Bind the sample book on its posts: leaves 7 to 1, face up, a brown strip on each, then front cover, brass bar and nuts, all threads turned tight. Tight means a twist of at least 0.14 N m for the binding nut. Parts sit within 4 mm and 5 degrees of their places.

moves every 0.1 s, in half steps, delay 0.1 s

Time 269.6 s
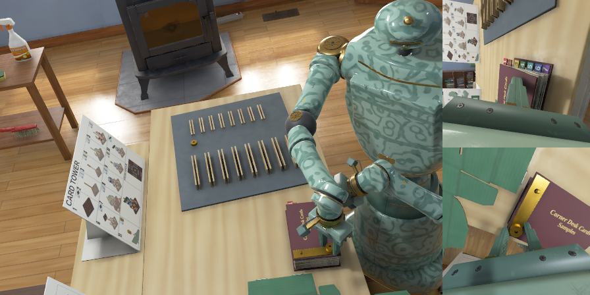C543 R529797450500600499420500559033e518744522 L524799492421561513560580490000e629796464

R500502500500478500467
hold
hold
hold
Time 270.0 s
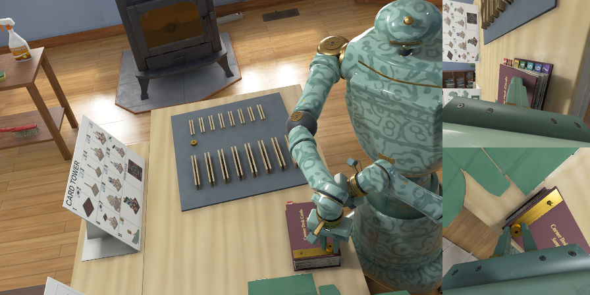C543 R529797450500600499410500543022e518744522 L524799492421561513560580490000e629796464

R500502500500508500500
R500502500500548500500
R500502500498592499500
R502502501498610499500
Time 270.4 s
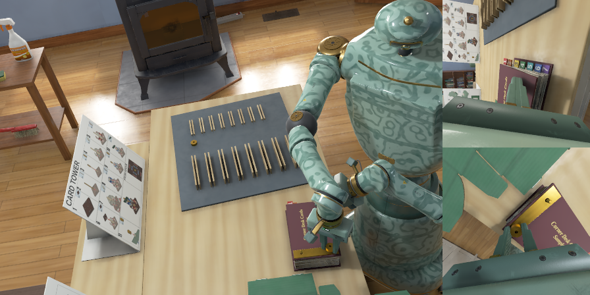C543 R529797450500600500418500557022e518744522 L524799492421561513560580490000e629796464

R502502501498612499500
R502502501498612499500e496482500
R502502501498612499500
R502502501498614499500
